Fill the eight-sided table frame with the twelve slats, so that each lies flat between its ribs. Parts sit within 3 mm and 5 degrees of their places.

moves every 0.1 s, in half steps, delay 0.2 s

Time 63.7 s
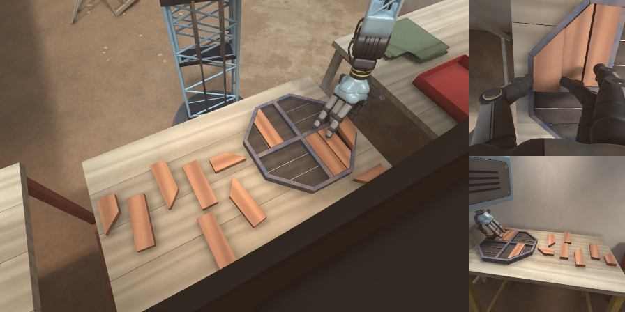C561 R604680386507597477412495453049t500463675i530595676m500535677r470602674e571501407

R502512498
R502510500
R500508500
hold
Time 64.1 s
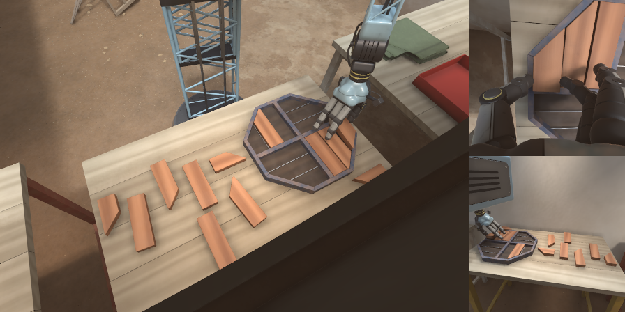C561 R605683385507597477412495454049t500463675i530595676m500535677r470602674e571503406

R500502500
hold
hold
hold
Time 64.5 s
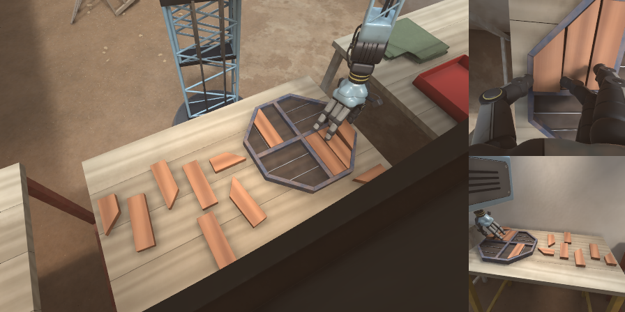C561 R605684385507597477412495453049t500463675i530595676m500535677r470602674e571504406

hold
R498500498t500520495m500470491r500505497
Rt500507499m500489498r500502499
Rt500499500m500500501r500501500
Rm500501500r500499500
